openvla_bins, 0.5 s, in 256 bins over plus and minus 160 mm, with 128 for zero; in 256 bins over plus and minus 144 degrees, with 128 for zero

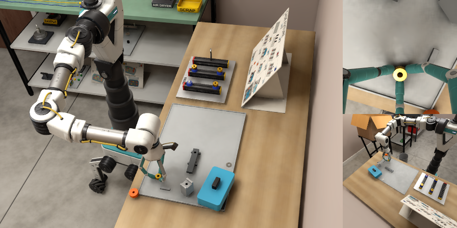R -52 244 1647, 10 69 72, -43 68 -59, 20, tips 0 -17 198, 15 9 198, -14 8 198. Base. Camera 1375, -9 -68 -72

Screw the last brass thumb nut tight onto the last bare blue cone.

126 116 116 128 128 128 7 128 129 128 126 128 128 130 128 128 128 128 128
